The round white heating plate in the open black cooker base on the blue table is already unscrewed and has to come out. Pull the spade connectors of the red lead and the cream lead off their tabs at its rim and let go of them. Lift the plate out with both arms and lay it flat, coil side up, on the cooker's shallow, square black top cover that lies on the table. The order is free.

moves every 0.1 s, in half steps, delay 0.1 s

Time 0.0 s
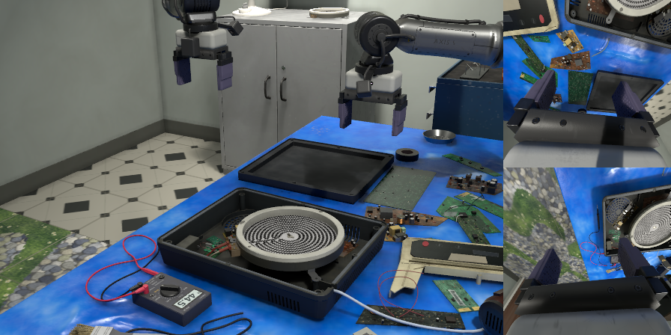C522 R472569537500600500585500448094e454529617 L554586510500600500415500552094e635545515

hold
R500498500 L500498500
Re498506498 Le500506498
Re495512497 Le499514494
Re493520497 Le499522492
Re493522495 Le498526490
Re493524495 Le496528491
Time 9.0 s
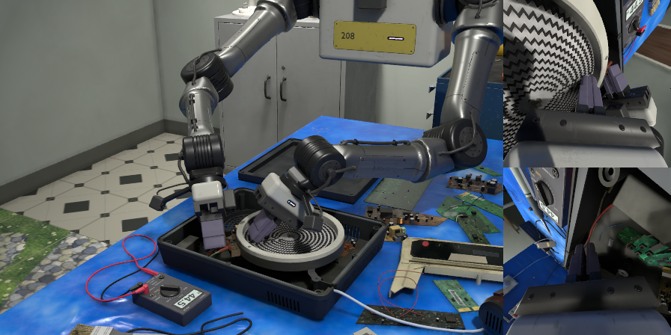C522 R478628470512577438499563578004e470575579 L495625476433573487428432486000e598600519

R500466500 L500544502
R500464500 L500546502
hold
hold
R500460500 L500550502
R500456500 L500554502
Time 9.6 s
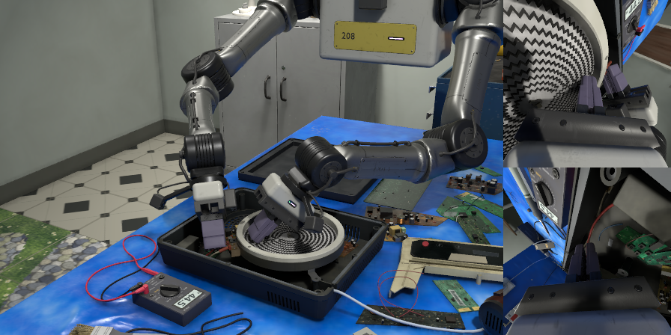C522 R478628470510578439499562579004e470575579 L495625476432572487429431486000e598600519

R500450500 L500560502
R498452502 L500562502
R502506500500500500500 L500500502500500500505
hold
hold
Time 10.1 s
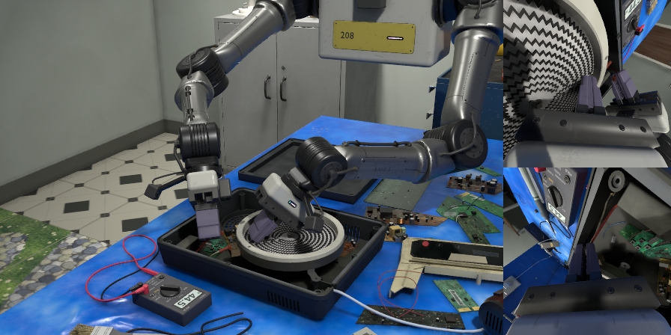C522 R476624470510578439500562579004e468574579 L495624476432572487429430486000e599601519

hold
hold
hold
R498506511 L502510500502500498500
R491514520 L502514500501500496500
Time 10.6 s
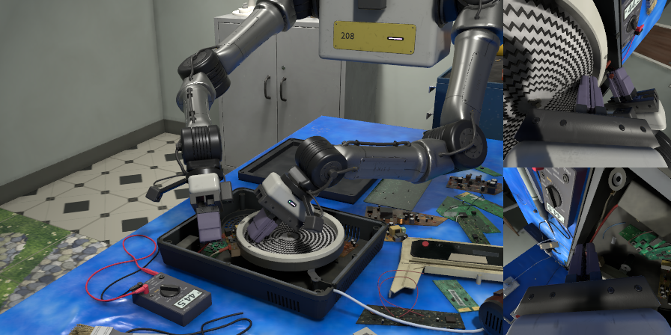C522 R477624470510578438500562579004e468574580 L495625476432572487429431486000e599601519

R486522523 L502520500501500494500
R487524519500500500516 L502526500501500494500
R494516511
hold
R498502502
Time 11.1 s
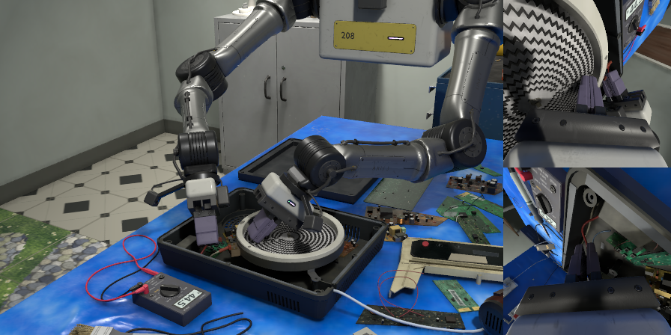C522 R475628474510578438500562578014e466576583 L495625476433573487428432486000e598600519

hold
hold
L502526500
hold
R499498504
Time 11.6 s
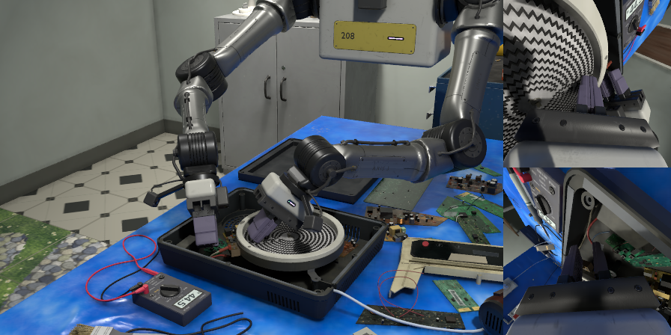C522 R475628474510578438500562578020e466576583 L495625476433573487428432486000e598600519

R498486513
R496474521502500502500
R497470517510500508500
R503474504517500515500
R511480480522498522500
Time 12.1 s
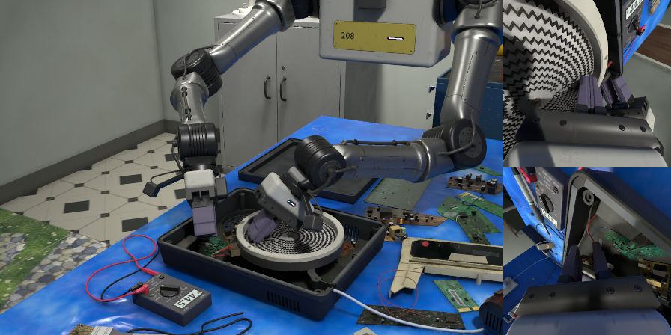C522 R474624477507581442498559581020e463572584 L495625476433573487428432486000e598600519

R514490465527498526500
R515494461527500526500
R511494470522500520500
R505496485512500512500
hold
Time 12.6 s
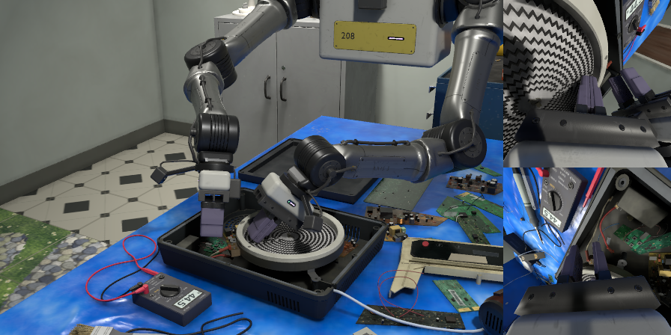C522 R477621469491591459487540591020e476565568 L495625476433573487428432486000e598600519

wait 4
R500502502
hold
hold
hold
R504512497500500500493
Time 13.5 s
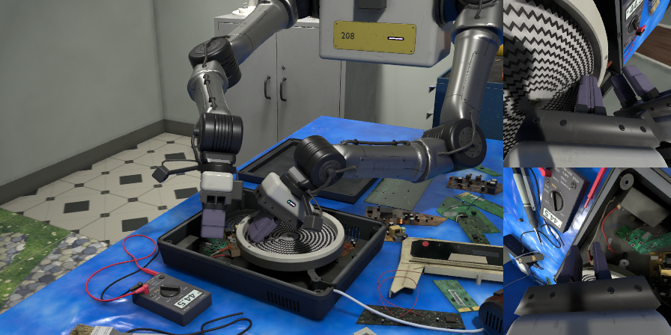C522 R477621469490591460487539591020e476565568 L495625476433573487428432486000e598600519

R507522493
R508526490
R505522493
R503516495
R502512498500502502500
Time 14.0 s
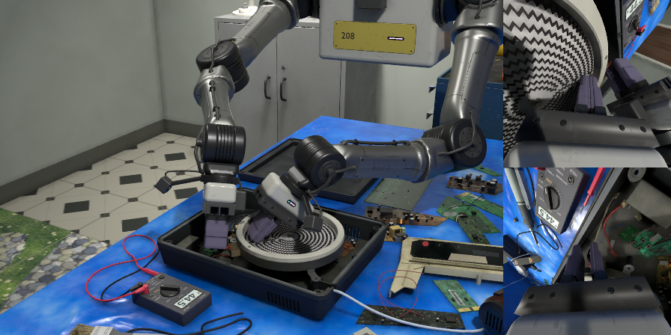C522 R478626467490591460487539591013e480567566 L495625476433573487428432486000e598600519

hold
hold
hold
R498502502500500500487
hold
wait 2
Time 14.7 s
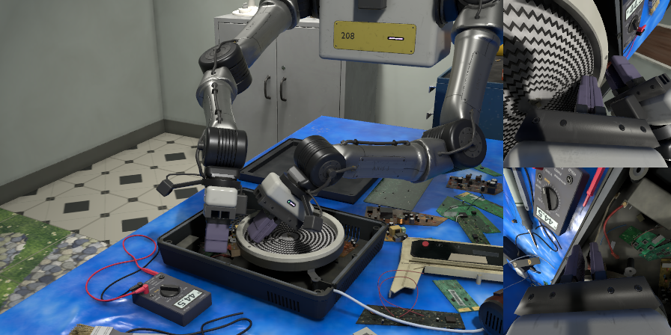C522 R478627467489591460487539591012e482567565 L495625476433573487428432486000e598600519

hold
hold
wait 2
R500488502 L502534500
R500476502 L502542500
R500464502 L504550499
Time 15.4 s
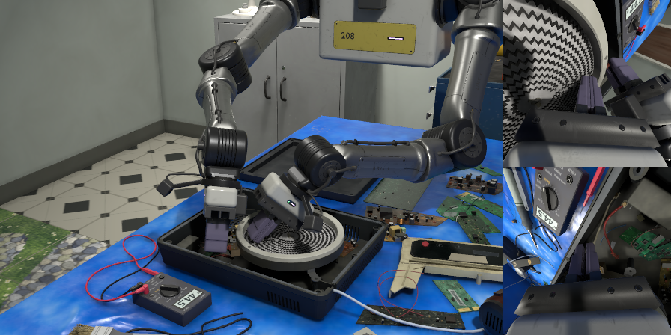C522 R478627467488591460487539591004e482567565 L495625476433573487428432486000e598601519

R500454502 L504556499
R500452502 L504558499
R502452500
R498500502500500500500 L498500502500500500500
L500500502
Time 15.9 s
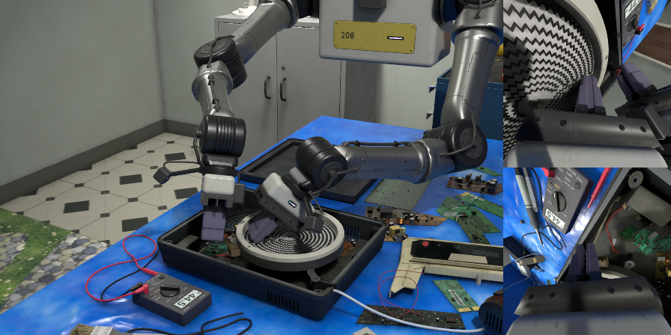C522 R477621467488591460487538592004e479565566 L495625476432572487429431486000e599601519

hold
hold
hold
hold
R504502499
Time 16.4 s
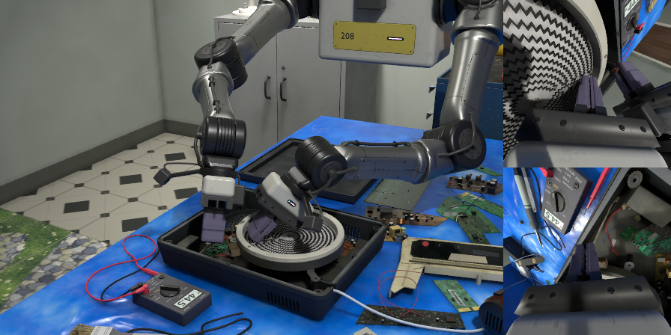C522 R477622467487591460487538592004e480565566 L495625476431572487430430487000e599601520

R499508508
R495514517 L504500499
R488522523 L504490499
R486526521 L506474499
R487528517 L507458495
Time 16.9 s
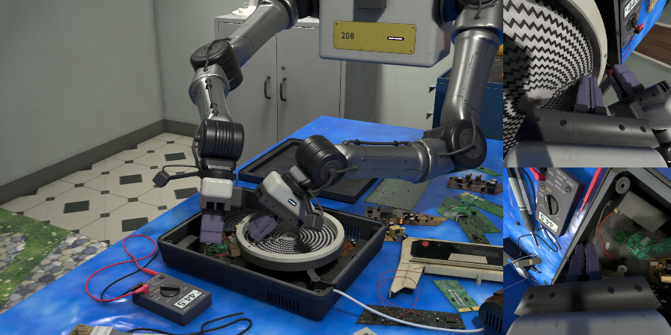C522 R476625470487591460487539591004e477567568 L495624476432572487429431486000e599601519

R490524512500500500516 L511454494500502498500
R493516507 L517466493499506492500
L521480494498512486540
L529490493496518480500
R500498502 L537494491496522476500
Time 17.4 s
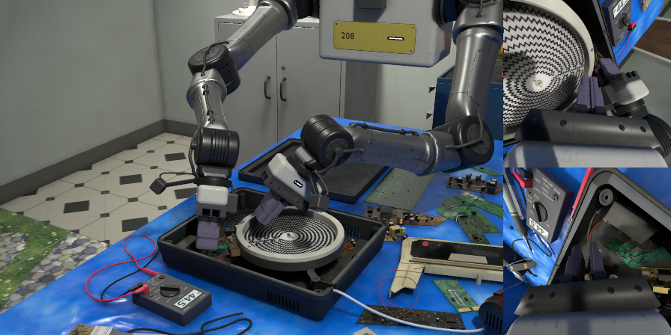C522 R474629473487591460487539591020e475569571 L500615475437578491423437493000e601597514

R503484508502498500500 L547500487495526472500
R507470515502494502520 L552502486494528469500
R511466516508484501500 L554504486494530467500
R514472520514470501500 L554504486494530467500
R529476525521456502500 L556504486496528466500
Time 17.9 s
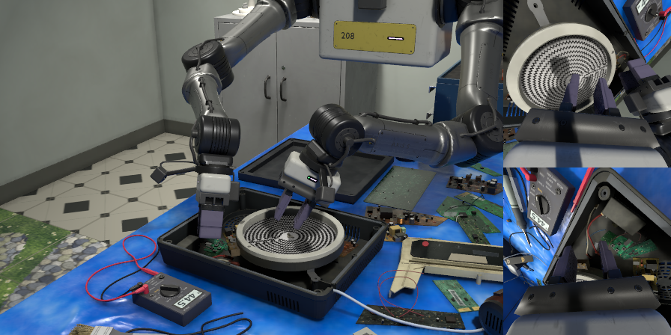C522 R475623476490592463480535592040e471567573 L512615472457590499411458515032e604591508

R540478531527446503500 L556502484496528466500
R549480536531438504500 L556502486494530467500
R553482537531434504500 L554504484494530467500e510466476
R552484537529436505500 L550504485494526469500
R546488532527442503500 L544504486495522472500
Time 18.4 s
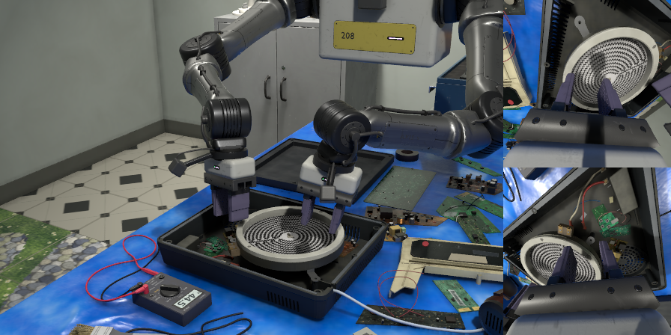C522 R487618485500599484435512575040e470562572 L526616468486599502409486540040e606583501

R535498526523454504500e515484481 L533510492496520478500
R524504518519466503500 L524512496497516484500
R510504510511482502500 L512510498498508490500
R505504503504492499500
hold
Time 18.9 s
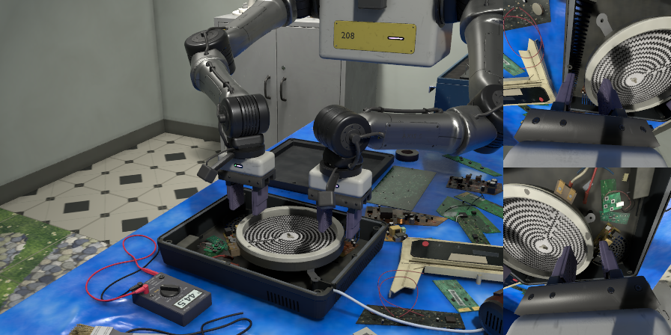C522 R493618490500600500414500551040e473559568 L533618466501600500414501551040e607580499

hold
R500500500500502500500
hold
R498510500 L498508500
R494524503 L496524501500500502500
R494538503 L496536501
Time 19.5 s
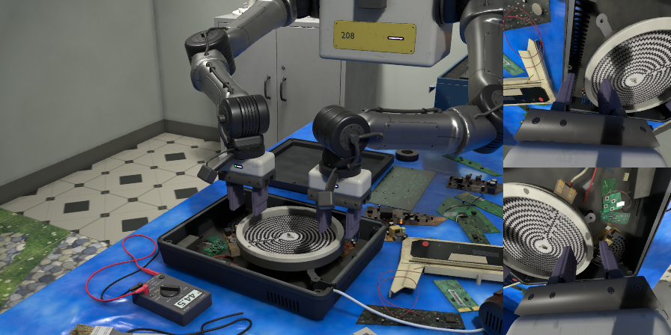C522 R493619490500600500414500551040e474560568 L532619466501600500414501551040e607580500

R496540503500502502500 L498538500
R500530500 L498528500
R500514500 L500514500
hold
hold
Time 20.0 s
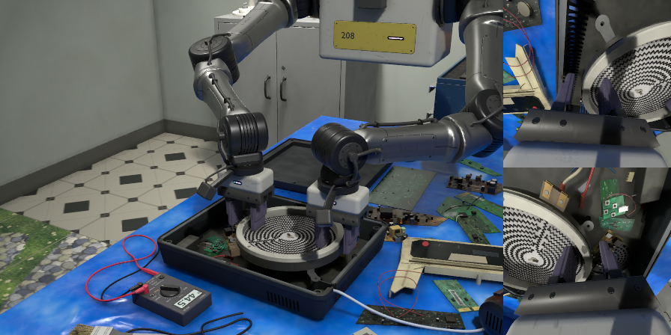C522 R493626490500600500415500552040e475563568 L532626466500600500414500551040e606582501

R500500500500500500460 L500500500500500500460
hold
hold
hold
hold
hold
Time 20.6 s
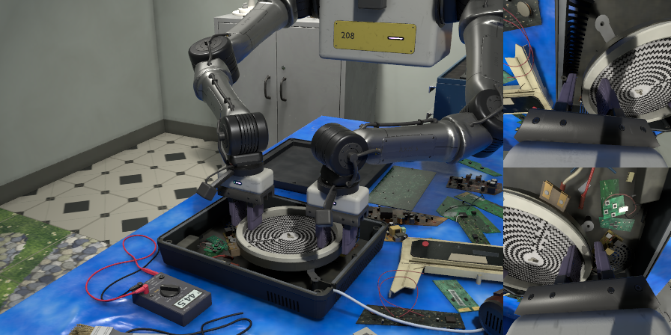C522 R493626490500600500415500552017e475563568 L532626466500600500414500551027e606582501

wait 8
R500498498
hold
hold
hold
R500494498 L500496498
R500484498e500482500 L500484498500500500500e502484500
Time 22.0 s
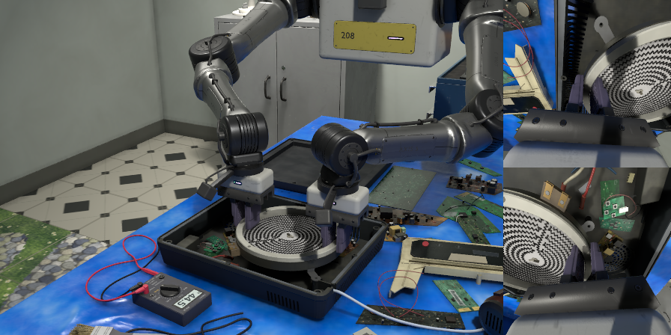C522 R492626490499600500414499552015e476563568 L532626466500600500414500552015e606582501

R500468498e498466500 L500468498e502468500
R498452498e496456503 L500452498e502456500
R498444498e494454503 L500444498e502454498
R500452500e496456503 L500452500e502456500
R500456500e498458500 L500458500e500458500
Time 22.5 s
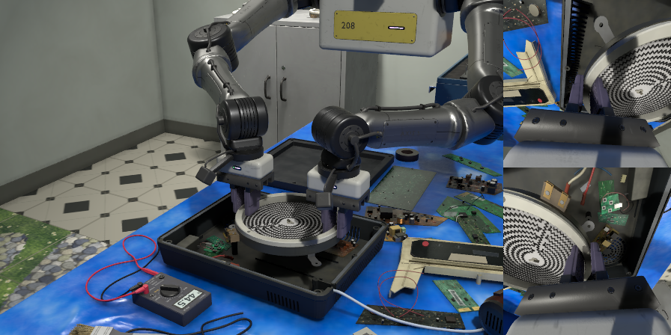C522 R492617490499600500414499552015e475555568 L532617466500600500414500552015e606574501

R500460500e500460500 L500462500e500460502
R500456500e498458500 L500458500e500460500
R500460498e498460502 L500462498e500462502
R500460498e498460502 L500460500e500460500
R500464500500502498500e500462502 L500464500e500460500
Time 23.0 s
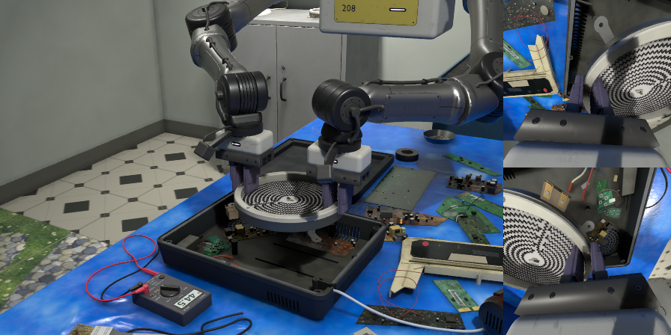C522 R492605490499600500414499552015e475543568 L532605466500600500415500552015e606562501

R500470500e502466502 L500472500e500462502
Re504482501 L500486498e499480504
Le501496504
hold
L500498500
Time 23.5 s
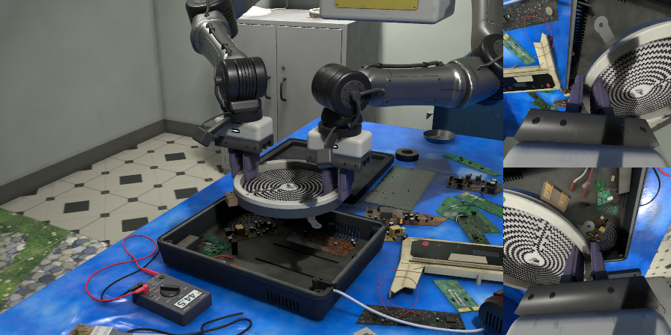C522 R493601490500600500415500552015e476538568 L532601466500600500415500552015e606557501

hold
R498498502 L500498502
R503500518 L505502517
R508506535 L509506537
R512510553 L512510555
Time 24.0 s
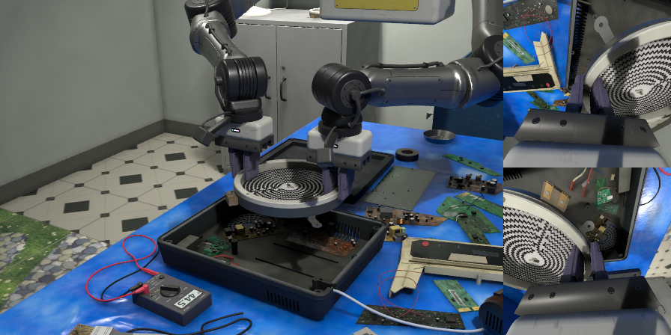C522 R493601491500600500415500552015e474539569 L532601467500600500415500552015e607558501

R514512567 L514512567
R519514582 L519516580
R523516593e448512560 L523518591
R525518603e451510564 L525520603e541536523
R526518607 L524520608e537536526
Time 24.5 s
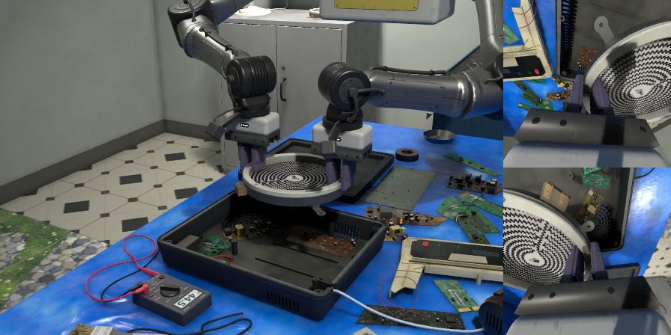C522 R497605512499600500415499552015e460542585 L537605488500600500414500552015e617569507

R526518607 L524518608e534536528
R528520607 L526520607
R528520607 L526520607
R528520607 L524520608
R526518607 L524520608
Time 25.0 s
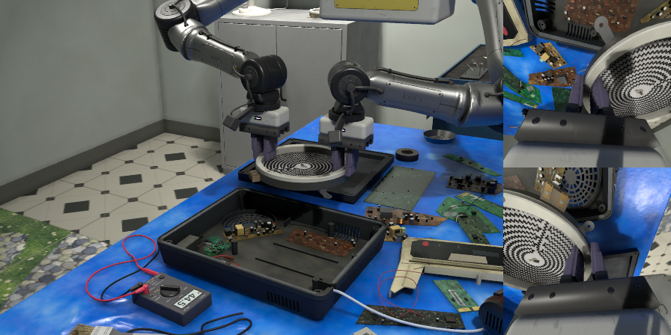C522 R504610539499600500414499552015e451547602 L543610516500600500414500552015e624578515

R526518607 L524520608
R528520607 L524520608
R528522607 L524522608
R528524607 L524524608e510532545
R528526607 L523528606e510530545
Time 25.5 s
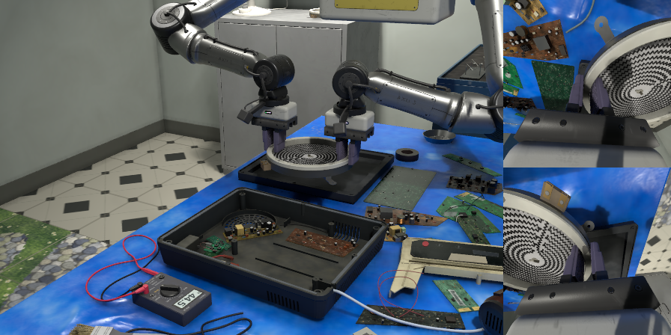C522 R509615564499600500414500552015e448550615 L549615541500600500414500552015e627586525

R527530605 L523530604e509530549
R526534599 L522534600e510530553
R524536589 L518536590e509526549
R519538574 L516538574
R515542548 L509542547
